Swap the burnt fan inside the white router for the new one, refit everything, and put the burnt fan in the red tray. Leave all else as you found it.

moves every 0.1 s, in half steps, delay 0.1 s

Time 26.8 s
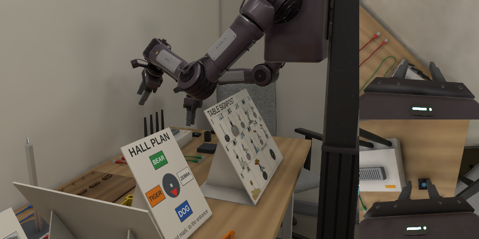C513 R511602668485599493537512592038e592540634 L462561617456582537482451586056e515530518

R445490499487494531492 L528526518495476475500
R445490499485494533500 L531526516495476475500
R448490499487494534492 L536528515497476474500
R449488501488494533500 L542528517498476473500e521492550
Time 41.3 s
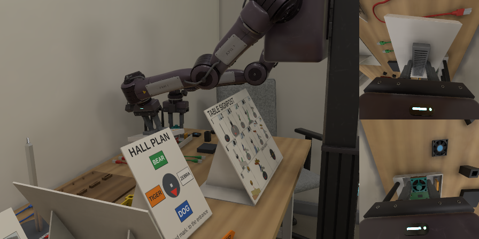C513 R498604658500600500592499460039e581538623 L477590602531593519422514561036e524526545

R512536542
R507540518 L503496497
R504536502
R503524497
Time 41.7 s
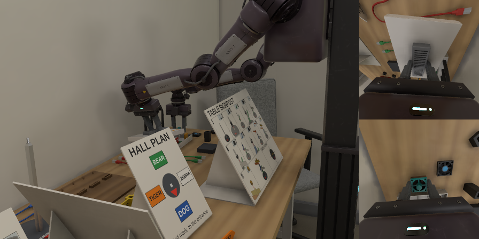C513 R500611668501600499592499460039e579535628 L477590603531593519422514561036e524526545

R503510497498500501514
R503502497498500501512
hold
hold
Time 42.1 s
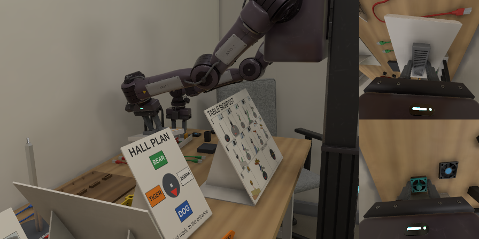C513 R500615668500600499592499460039e578534629 L477590603531593519422514561036e524526545

hold
hold
hold
hold
R503488497
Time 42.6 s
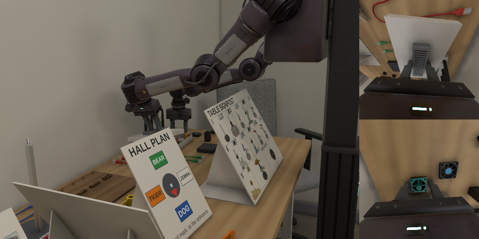C513 R500615668500600499592499460051e578534629 L477590603531593519422514561036e524526545

R504476499
R504462499
R510450500500500500504
R529454497
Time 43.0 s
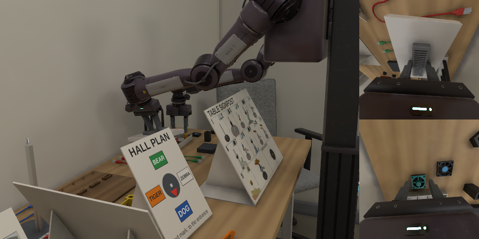C513 R500609668500600499592500460051e580535628 L477590603531593519422514561036e524526545

R550468498
R567486499502500499500
R574498499
R563504497500500500500
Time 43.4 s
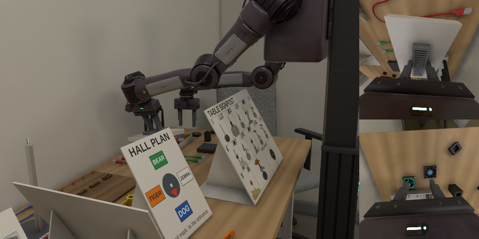C513 R512604668500600500592500460055e589542624 L477590603531593519422514561036e524526545

R541504497
R520502496
hold
hold
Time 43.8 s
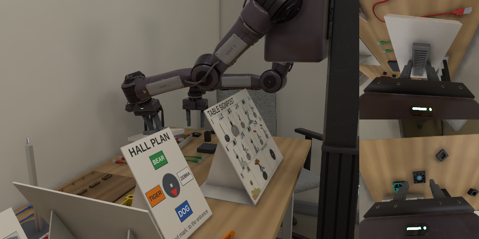C513 R519604668500600499592500460055e597546621 L477590603531593519422514561036e524526545

R502498499
R503498500
R504506499
R503516497
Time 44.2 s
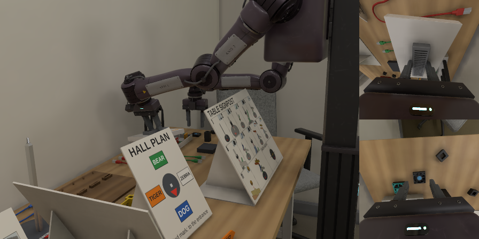C513 R519604668500600499592500460055e597546621 L477590603531593519422514561036e524526545

R502528499
R502534499
R503532497
R503524497e497498513
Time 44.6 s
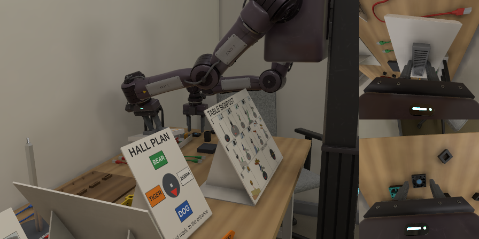C513 R520611668500600499592499460055e597545621 L477590603531593519422514561036e524526545

R502516499501502502500
R503508500
R500502497500500500500
hold
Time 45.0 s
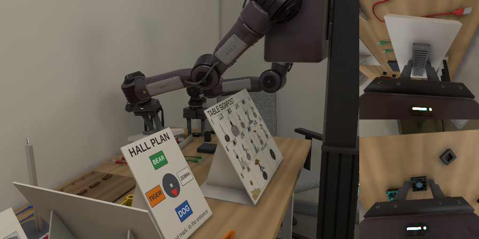C513 R520615668500600500591500459055e597546622 L477590603531593519422514561036e524526545

hold
R502498499500500500460
R502498499500500500460
R502498499500500500460
R502498499500500500460
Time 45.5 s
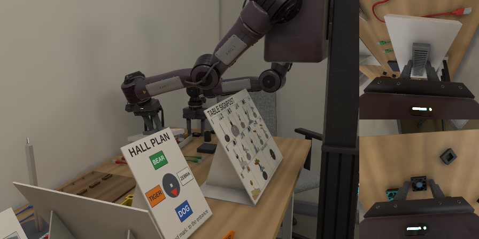C513 R520615668500600500591500459053e597545622 L477590603531593519422514561036e524526545

R502498499501500502460
hold
hold
hold
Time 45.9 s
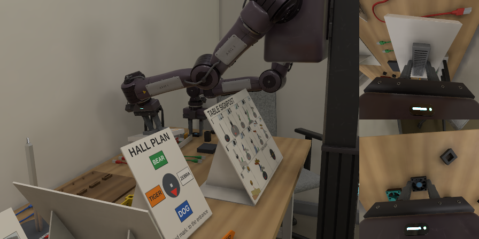C513 R520615668500600500591500459039e597546622 L477590603531593519422514561036e524526545

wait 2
R503486497
R500472497
R494458492
R484450484
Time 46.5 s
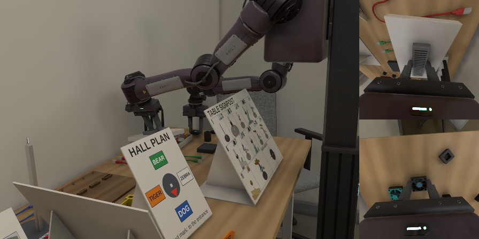C513 R519611668500600500591500459039e598546622 L477590603531593519422514561036e524526545

R462460469
R442474455
R429484445
R424492443
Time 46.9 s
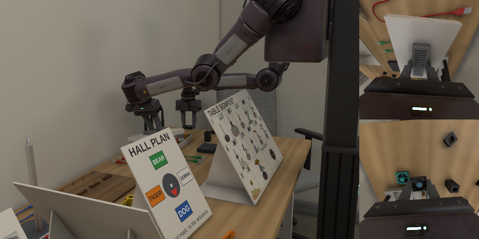C513 R509604660500600500591500459039e593544621 L477590603531593519422514561036e524526545

R435502453
R451512465500500500500
R472516482
R491514495
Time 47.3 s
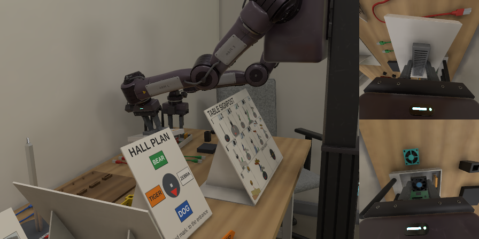C513 R496605651501600500591499459039e582539621 L477590603531593519422514561036e524526545

R500508500
hold
hold
hold
hold
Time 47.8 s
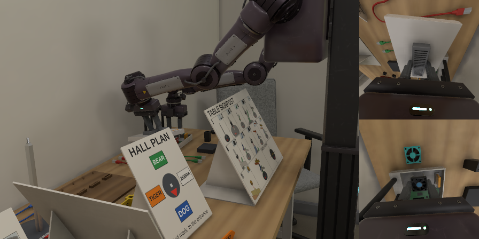C513 R495607651500600500591500459039e580538621 L477590603531593519422514561036e524526545

hold
R503498500
hold
R503498500
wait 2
R502500499
R502504499
R502506499
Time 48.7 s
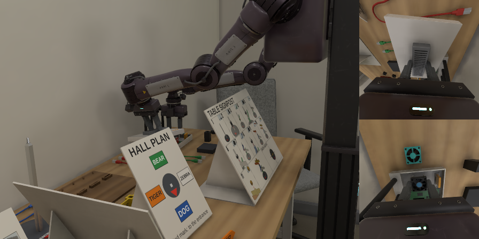C513 R495607652500600500591500459039e580537622 L477590603531593519422514561036e524526545

R502508499
R500510500
R503510500
R503512500
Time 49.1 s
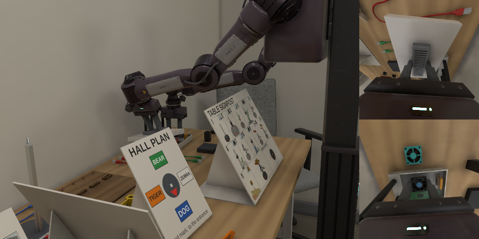C513 R494610652500600500591500459039e579537622 L477590603531593519422514561036e524526545

R504514499
R503510500
R503506500
hold
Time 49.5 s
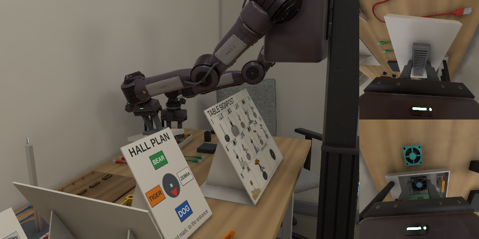C513 R494613652500600500591500459039e578536622 L477590603531593519422514561036e524526545

hold
R504500499500500500515
R504500499500500500514
hold
hold
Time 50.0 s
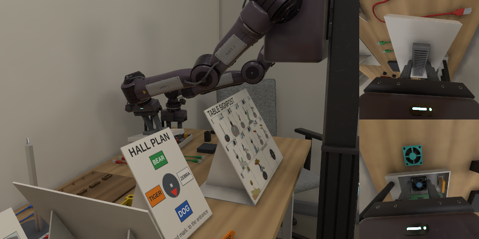C513 R494613652500600500591500459039e578536622 L477590603531593519422514561036e524526545

R502496499
hold
hold
hold
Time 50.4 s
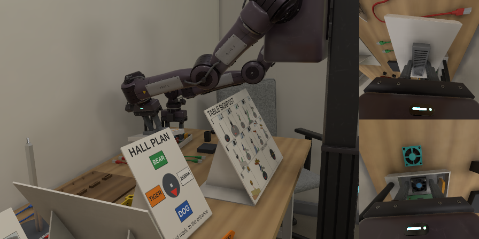C513 R495613652500600500591500459053e578536622 L477590603531593519422514561036e524526545

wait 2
R503486497
R504472499500500500496
R510460510
R518454524500500500485
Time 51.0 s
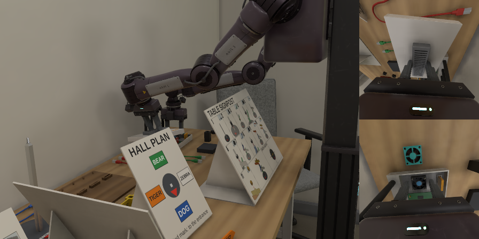C513 R495610652500600500591500459053e579537622 L477590603531593519422514561036e524526545

R524464551
R524480571500500500479
R518492566
R513496547
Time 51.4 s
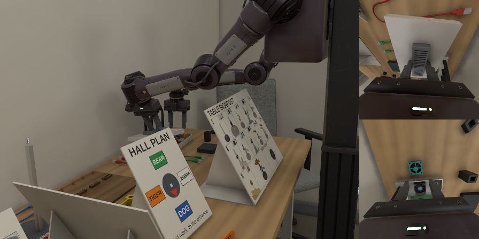C513 R499603662500600500591500459053e581538625 L477590603531593519422514561036e524526545

R508498522
hold
R503496497
hold
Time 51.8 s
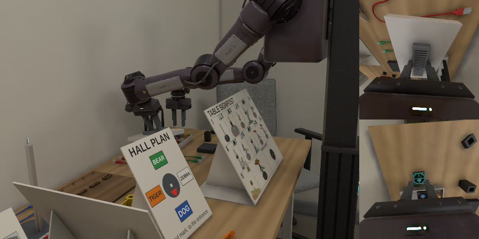C513 R500603669500600500591500459032e581537628 L477590603531593519422514561036e524526545

hold
hold
R502510499
R502522499
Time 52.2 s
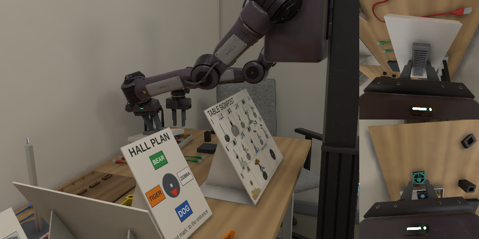C513 R500603669500600500591500459032e581537628 L477590603531593519422514561036e524526545

R503530497
R502532499
R503526497
R503514497
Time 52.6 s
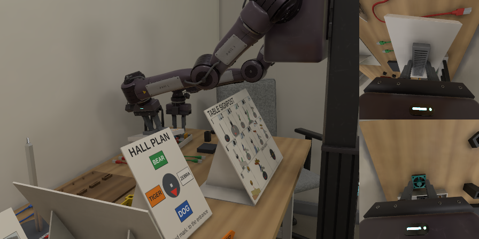C513 R500610669500600500591499459032e580535628 L477590603531593519422514561036e524526545

hold
hold
R502498499501500502468
hold
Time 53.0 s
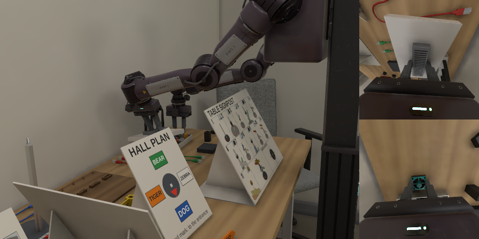C513 R500612669500600500591500459032e579535629 L477590603531593519422514561036e524526545

R503498497500500500500
hold
hold
hold
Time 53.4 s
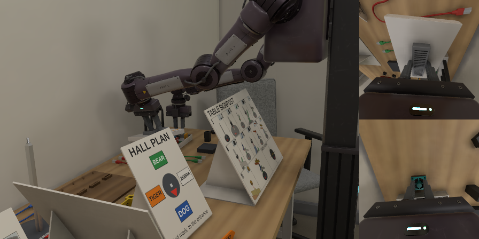C513 R500612669500600500591500459014e580535628 L477590603531593519422514561036e524526545

hold
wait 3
R502484499
R502470496
R501458489
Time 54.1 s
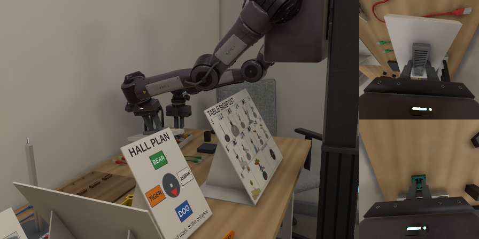C513 R500611669500600500591500459013e580535628 L477590603531593519422514561036e524526545

R499454477
R491466451
R485486429
R482504432
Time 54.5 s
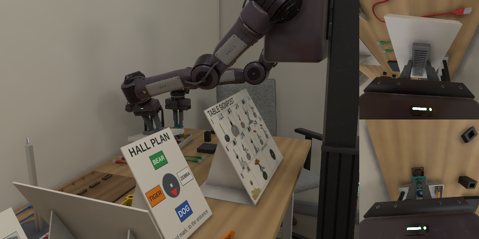C513 R499602663500600500591500459013e582538625 L477590603531593519422514561036e524526545

R484518446
R490522469
R495518491
hold
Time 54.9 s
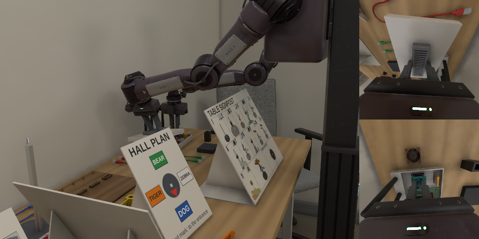C513 R495606652500600500591500459013e580538621 L477590603531593519422514561036e524526545

R502500499
hold
hold
R503500500
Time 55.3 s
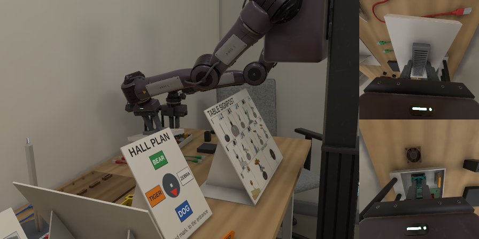C513 R495607651500600500591500459013e580538621 L477590603531593519422514561036e524526545

R501504502
R501508502
R502510499
R502510499
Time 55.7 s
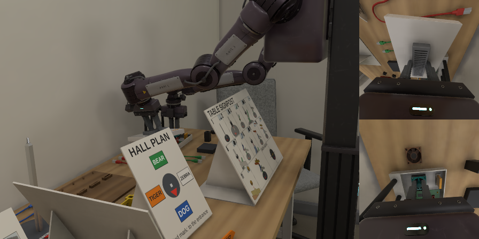C513 R495609652500600500591500459013e579537621 L477590603531593519422514561036e524526545

R503508497
R503506497
R503508500
R503508500
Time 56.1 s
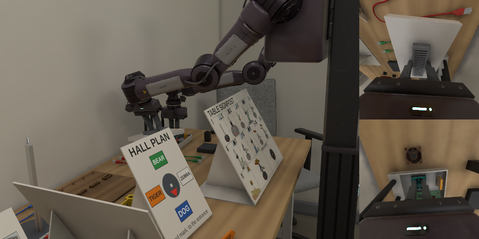C513 R495610652500600500591500459013e579537621 L478590603531593519422514561036e524526545

hold
hold
R503502500
R503498500
hold
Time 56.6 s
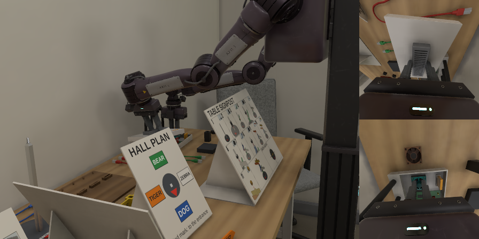C513 R495610652500600500591500459013e579537621 L477590603531593519422514561036e524526545

R503496500
hold
hold
R503496500500500500516
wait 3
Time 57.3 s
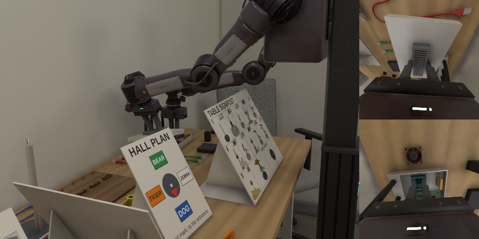C513 R494610652500600500591500459013e579537621 L477590603531593519422514561036e524526545

hold
hold
R503500497
hold
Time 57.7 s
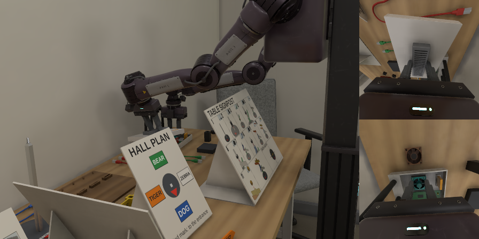C513 R495610652500600500591500459029e579537621 L477590603531593519422514561036e524526545

hold
hold
R503486497
R506476501500500500507
R513468513
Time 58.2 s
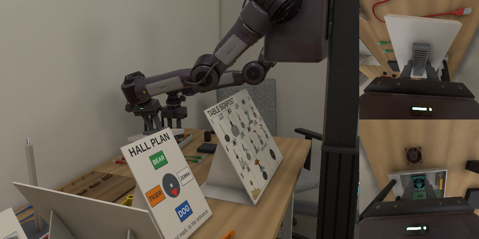C513 R495609652500600500591500459029e579537621 L477590603531593519422514561036e524526545

R517466527500500500521
R520478553
R522492570500500500516
R518496560
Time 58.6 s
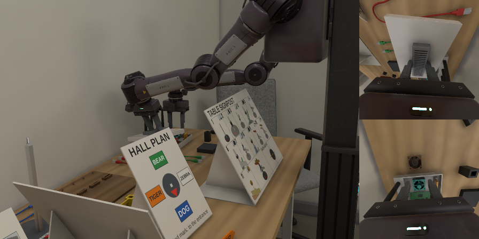C513 R498603659500600500591500459050e581538623 L477590603531593519422514561036e524526545

R513498541
R508498519
hold
hold
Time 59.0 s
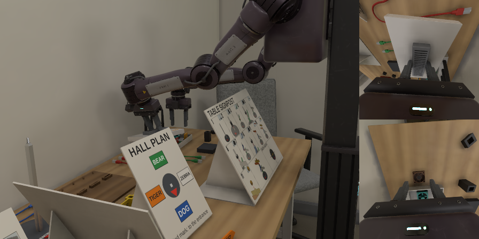C513 R500603669500600499591500459056e581537627 L477590603531593519422514561036e524526545

hold
R502508499
R502520499
R502532499e490488513
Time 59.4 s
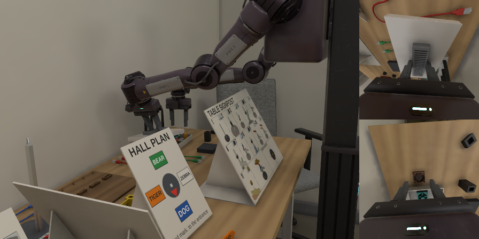C513 R500604669500600500591500459056e581536627 L477590603531593519422514561036e524526545

R502538499
R503536497
R502530496501498502500
R502518496
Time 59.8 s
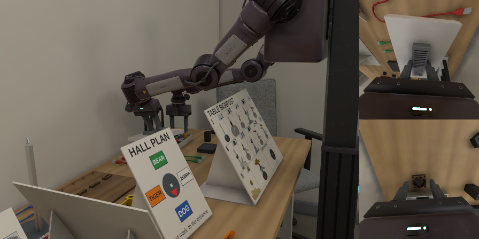C513 R500612669500600500591500459056e579535629 L477590603531593519422514561036e524526545

R503508497500500500500
hold
hold
R503498497500500500460
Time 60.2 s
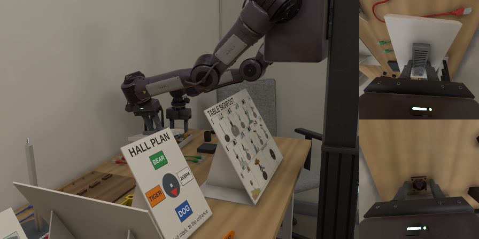C513 R500615669500600500592500460056e579534629 L477590603531593519422514561036e524526545

R503498497500500500460
R503498497500500500460
hold
R503498497500500500460
R503496497500500500490
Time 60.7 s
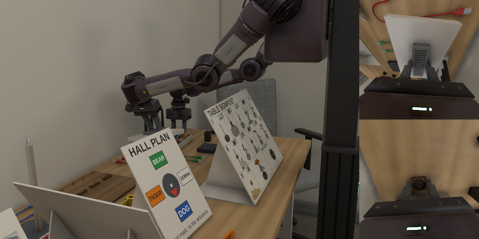C513 R500615669500600500592500460039e578534629 L477590603531593519422514561036e524526545

R503496497501500502490
R504498499501500502490
R503498500500500500500
hold
